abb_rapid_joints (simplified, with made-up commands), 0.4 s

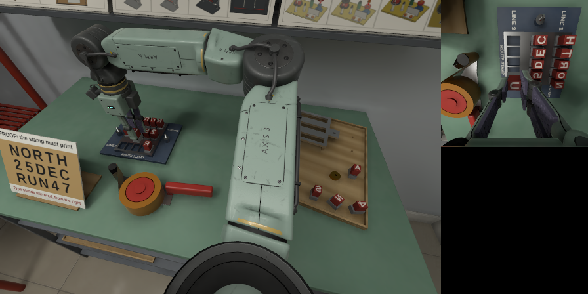R joints 6 110 -91 96 -70 88 -2, 604 359 903, 0 0 -100, 100 3 0, 21. Torso joints 610. Base. Head 12 49. Camera 232 16 1336, 64 14 -76, 21 -98 0
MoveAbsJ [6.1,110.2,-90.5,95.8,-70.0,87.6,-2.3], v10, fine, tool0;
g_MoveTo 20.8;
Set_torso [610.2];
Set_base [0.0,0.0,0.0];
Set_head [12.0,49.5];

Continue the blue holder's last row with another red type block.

MoveAbsJ [6.3,109.4,-91.3,96.5,-70.9,86.5,-2.0], v30, fine, tool0;
g_MoveTo 15.3;
